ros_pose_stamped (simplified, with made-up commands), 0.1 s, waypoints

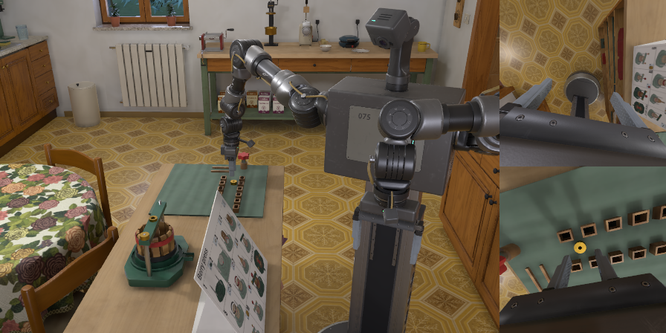R -137 -668 73, 1 0 -100, 92 39 1, 44. L 537 108 339, 0 1 -100, 0 -100 -1, 110. Base. Camera 1411 263 932, -79 -44 -42, -47 88 -2
right_pose: {position: {x: -0.1371, y: -0.6680, z: 0.0733}, orientation: {x: 0.551, y: 0.835, z: 0.003, w: 0.002}}
right_gripper: {position: 0.0441}
left_pose: {position: {x: 0.5374, y: 0.1082, z: 0.3392}, orientation: {x: -1.000, y: -0.001, z: 0.002, w: 0.004}}
left_gripper: {position: 0.1100}
base: {forward: 0.0000, left: 0.0000, turn_left: 0.000}

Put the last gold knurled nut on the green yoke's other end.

right_pose: {position: {x: -0.1415, y: -0.6692, z: 0.0564}, orientation: {x: 0.547, y: 0.837, z: 0.003, w: 0.001}}
left_pose: {position: {x: 0.5381, y: 0.1086, z: 0.3390}, orientation: {x: -1.000, y: -0.005, z: 0.002, w: 0.004}}
base: {forward: 0.0000, left: 0.0001, turn_left: 0.001}
